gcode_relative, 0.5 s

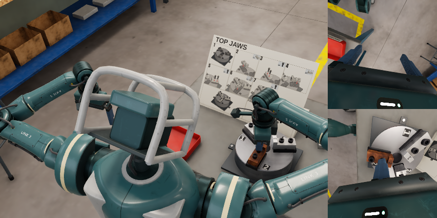R 386 -222 132, 2 0 -100, 97 24 2, 0. L 317 359 153, 0 0 -100, 0 100 0, 110. Base. Camera -411 -312 1054, 64 34 -68, 39 -92 -9

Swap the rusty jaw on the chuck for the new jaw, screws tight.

T1 G91 G1 X0.0 Y-0.3 Z0.3 A-0.4 B0.1 C62.8 S0.4
